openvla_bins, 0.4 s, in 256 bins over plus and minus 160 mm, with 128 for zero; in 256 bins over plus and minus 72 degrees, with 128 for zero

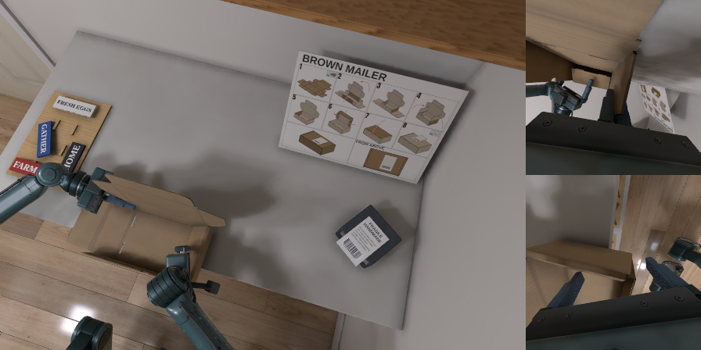R -195 250 918, -2 13 99, 7 99 -13, 110. L -354 78 967, 90 38 21, 29 -89 36, 3. Base. Camera 1792, 0 -36 -93

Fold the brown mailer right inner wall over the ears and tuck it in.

152 116 140 134 131 75 254 128 128 128 128 128 128 0 128 128 128
